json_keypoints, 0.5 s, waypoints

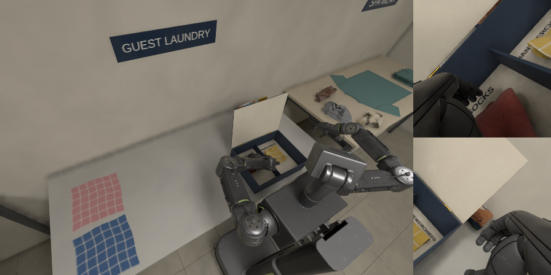R 340 -533 262, 20 4 -98, 97 17 20, 34, tips 13 16 104, 18 63 106, 3 62 105, -10 63 102, -23 65 91. L 424 -181 54, 10 -2 -99, -98 17 -10, 81, tips 12 9 104, 18 -87 105, 3 -87 105, -10 -88 102, -23 -86 87. Base. Camera 7 469 1116, 54 -33 -77, -47 -88 5
{"right": {"points": [315.8, -537.4, 379.5, 313.6, -537.1, 256.5, 365.7, -528.1, 267.4], "thumb": [12.6, 16.0, 104.3], "index": [18.0, 62.8, 105.6], "middle": [3.0, 62.2, 105.1], "ring": [-10.4, 62.9, 102.1], "little": [-23.0, 64.6, 91.3]}, "left": {"points": [411.9, -178.9, 173.8, 374.8, -172.1, 49.3, 473.4, -189.6, 59.6], "thumb": [12.3, 9.0, 103.7], "index": [17.8, -87.0, 105.0], "middle": [3.1, -87.2, 105.4], "ring": [-10.3, -87.8, 101.9], "little": [-23.3, -86.2, 86.7]}, "base": [0.0, 0.0, 0.000]}

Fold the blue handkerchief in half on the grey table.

{"right": {"points": [315.7, -537.5, 379.5, 313.4, -537.2, 256.5, 365.8, -528.2, 267.5], "thumb": [12.9, 15.8, 104.6], "index": [17.6, 62.5, 105.4], "middle": [3.0, 61.5, 105.1], "little": [-22.9, 64.6, 91.3]}, "left": {"points": [401.9, -160.7, 257.3, 371.2, -152.5, 131.1, 467.7, -176.8, 146.2], "thumb": [12.3, 9.0, 104.1], "index": [17.7, -86.8, 104.6], "middle": [3.2, -86.6, 105.6], "ring": [-10.5, -87.5, 102.6], "little": [-23.2, -86.5, 87.0]}, "base": [0.0, 0.1, 0.000]}
